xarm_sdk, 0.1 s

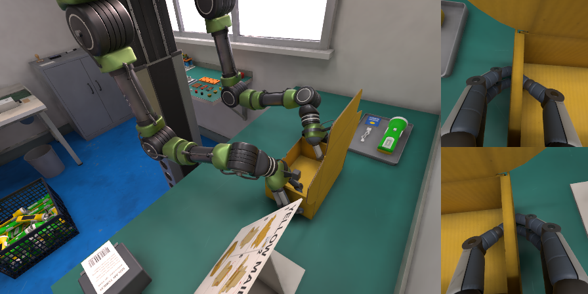R 617 -88 39, 64 -1 -77, -1 -100 1, 4, tips 0 -13 144, 12 7 146, -12 8 146. L 621 159 40, 64 0 -76, -1 -100 0, 4, tips 0 10 144, 12 -11 147, -12 -10 146. Base. Camera 745 -477 602, -57 52 -63, 74 66 -12
right.set_servo_cartesian([617.3, -88.2, 38.8, 179.6, -39.5, -0.5])
right.set_gripper_position(24)
right.move_thumb(0.0, -13.1, 143.8)
right.move_index(11.5, 7.4, 146.0)
right.move_middle(-11.5, 7.8, 145.6)
left.set_servo_cartesian([620.5, 159.0, 40.4, -179.8, -40.1, -0.6])
left.set_gripper_position(24)
left.move_thumb(0.0, 10.1, 144.0)
left.move_index(11.5, -10.6, 146.8)
left.move_middle(-11.5, -10.4, 145.7)
base.move(0.0, 0.0, 0.0)

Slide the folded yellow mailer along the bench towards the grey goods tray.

right.set_servo_cartesian([609.6, -68.6, 33.2, 180.2, -39.7, -0.3])
right.set_gripper_position(0)
right.move_thumb(0.0, 3.9, 135.8)
right.move_index(11.5, -11.6, 137.0)
right.move_middle(-11.5, -9.2, 137.6)
left.set_servo_cartesian([609.9, 175.5, 34.7, -179.8, -40.0, -0.2])
left.set_gripper_position(0)
left.move_thumb(0.0, -9.8, 133.3)
left.move_index(11.5, 8.5, 138.2)
left.move_middle(-11.5, 5.4, 138.5)
